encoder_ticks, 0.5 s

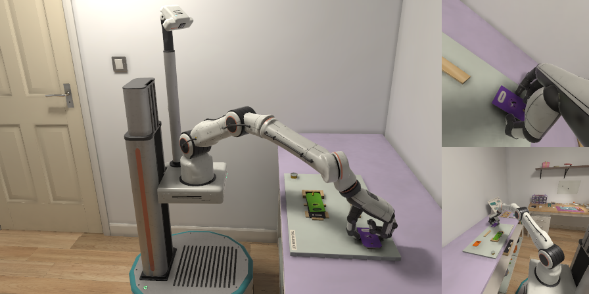R joints 47 55 47 14 63 -74, 691 -511 26, 0 -1 -100, 100 -4 0, 34, tips 22 28 165, 22 104 166, 9 62 103, -14 57 91, -30 56 82. Torso joints 352. Base. Camera 324 -1571 770, -9 92 -37, 100 8 -3
2578,2674,2580,2205,2766,1202,34,22,28,165,22,104,166,9,62,103,-14,57,91,-30,56,82,352,0,0,2048

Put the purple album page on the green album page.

2578,2675,2588,2214,2757,1197,18,22,33,163,23,100,164,9,61,94,-14,58,84,-29,57,76,351,0,0,2048
